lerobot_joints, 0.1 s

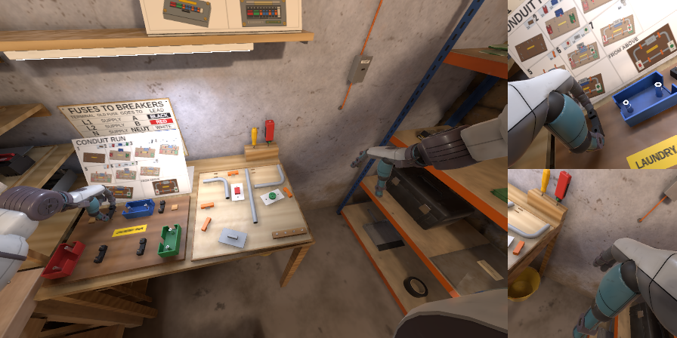R joints -2 130 -25 128 22 -15 104, 500 -481 1064, 0 0 -100, 100 0 0, 119, tips 21 -14 152, 30 130 154, 6 130 155. L joints 7 58 3 109 47 -63 21, 587 524 923, 0 0 -100, -100 -7 0, 32, tips 21 -21 153, 22 -92 154, 9 -56 78. Torso joints 545. Base. Head -8 45. Camera 140 -11 1526, 70 -10 -71, -14 -99 0
{"right_j1.pos": -1.9, "right_j2.pos": 130.2, "right_j3.pos": -25.2, "right_j4.pos": 128.1, "right_j5.pos": 22.3, "right_j6.pos": -15.2, "right_j7.pos": 104.4, "right_grip.pos": 100, "right_thumb_x.pos": 21.3, "right_thumb_y.pos": -13.5, "right_thumb_z.pos": 151.9, "right_index_x.pos": 30.0, "right_index_y.pos": 129.6, "right_index_z.pos": 153.6, "right_middle_x.pos": 5.7, "right_middle_y.pos": 130.3, "right_middle_z.pos": 154.5, "left_j1.pos": 7.3, "left_j2.pos": 58.1, "left_j3.pos": 3.2, "left_j4.pos": 109.2, "left_j5.pos": 46.5, "left_j6.pos": -63.1, "left_j7.pos": 20.6, "left_grip.pos": 27, "left_thumb_x.pos": 21.3, "left_thumb_y.pos": -21.2, "left_thumb_z.pos": 153.4, "left_index_x.pos": 22.4, "left_index_y.pos": -91.5, "left_index_z.pos": 154.4, "left_middle_x.pos": 9.0, "left_middle_y.pos": -56.0, "left_middle_z.pos": 78.3, "t1.pos": 544.7, "forward.pos": 0.0, "left.pos": 0.0, "turn_left.pos": 0.0, "pan.pos": -7.8, "tilt.pos": 44.9}

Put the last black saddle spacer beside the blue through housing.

{"right_j1.pos": -1.9, "right_j2.pos": 130.2, "right_j3.pos": -25.2, "right_j4.pos": 128.1, "right_j5.pos": 22.3, "right_j6.pos": -15.2, "right_j7.pos": 104.4, "right_grip.pos": 100, "right_thumb_x.pos": 21.2, "right_thumb_y.pos": -13.5, "right_thumb_z.pos": 151.9, "right_index_x.pos": 30.0, "right_index_y.pos": 129.5, "right_index_z.pos": 153.6, "right_middle_x.pos": 5.7, "right_middle_y.pos": 130.2, "right_middle_z.pos": 154.5, "left_j1.pos": 7.2, "left_j2.pos": 57.8, "left_j3.pos": 3.0, "left_j4.pos": 108.9, "left_j5.pos": 46.1, "left_j6.pos": -62.6, "left_j7.pos": 20.5, "left_grip.pos": 14, "left_thumb_x.pos": 22.6, "left_thumb_y.pos": -41.7, "left_thumb_z.pos": 150.2, "left_index_x.pos": 23.9, "left_index_y.pos": -73.8, "left_index_z.pos": 151.3, "left_middle_x.pos": 9.0, "left_middle_y.pos": -56.0, "left_middle_z.pos": 78.2, "t1.pos": 544.7, "forward.pos": -0.1, "left.pos": 0.2, "turn_left.pos": 0.0, "pan.pos": -7.8, "tilt.pos": 44.9}
